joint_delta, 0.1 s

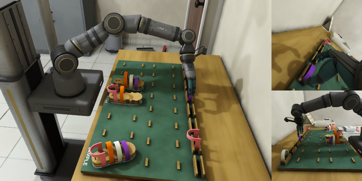R joints -31 56 -41 57 -5 72 100, 617 -7 83, 14 -1 -99, 0 -100 1, 64, tips 13 1 104, 18 77 105, 4 78 105. Torso joints 460. Base. Camera 448 -790 650, -8 79 -61, 99 10 1

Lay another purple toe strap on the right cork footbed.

R494509502523500469512500t500500500i500501500m500501500 B500500500
